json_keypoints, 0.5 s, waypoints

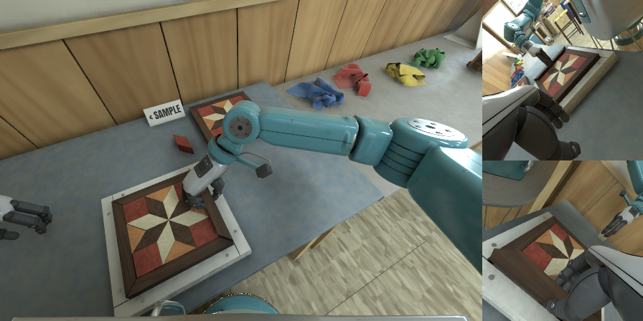R 368 81 64, 0 0 -100, -44 90 0, 19, tips 15 27 124, 21 61 125, 5 61 125. L 283 430 101, 0 0 -100, -34 94 0, 35, tips 15 -22 124, 21 -71 125, 4 -72 125. Base. Camera 142 0 517, 61 0 -80, 0 -100 0
{"right": {"points": [368.4, 81.3, 184.4, 376.7, 63.5, 64.4, 359.7, 98.4, 64.3], "thumb": [14.5, 27.3, 124.2], "index": [21.3, 60.7, 124.9], "middle": [4.8, 61.4, 124.6]}, "left": {"points": [283.2, 430.6, 221.4, 273.9, 455.8, 101.3, 292.4, 404.4, 101.6], "thumb": [15.0, -21.9, 124.2], "index": [21.3, -71.4, 125.2], "middle": [4.0, -71.7, 125.4]}, "base": [0.0, 0.0, 0.000]}

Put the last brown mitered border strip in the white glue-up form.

{"right": {"points": [365.9, 83.1, 188.3, 370.8, 72.2, 68.3, 360.8, 94.1, 68.3], "thumb": [16.2, 42.4, 120.2], "index": [20.4, 52.4, 122.1], "middle": [4.9, 55.6, 121.9]}, "left": {"points": [283.3, 430.8, 221.3, 274.1, 456.0, 101.2, 292.6, 404.5, 101.4], "thumb": [14.9, -22.0, 124.2], "index": [21.3, -71.5, 125.2], "middle": [4.0, -71.6, 125.4]}}
